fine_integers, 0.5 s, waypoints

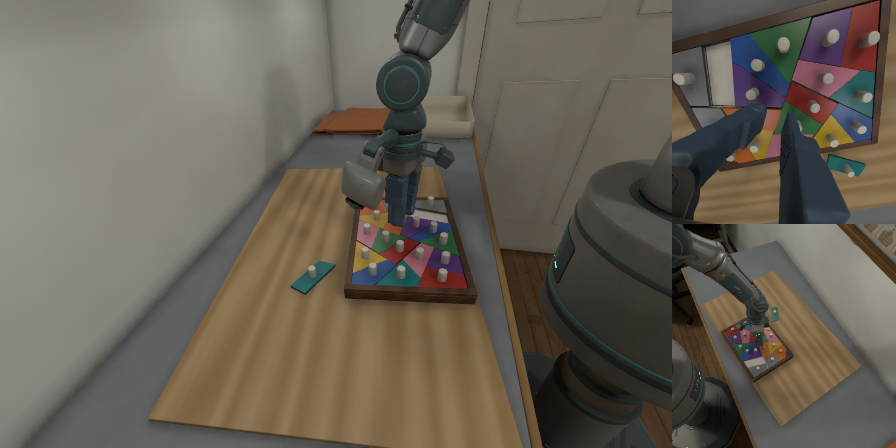R 440 159 76, 0 1 -100, 0 100 1, 23. Base. Camera 222 606 428, 52 -62 -59, -80 -59 -8
44003,15902,7632,48,31394,206,2347,0,0,0

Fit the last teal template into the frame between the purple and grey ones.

52388,33092,5801,-17,31380,-73,2345,13,-19,-1
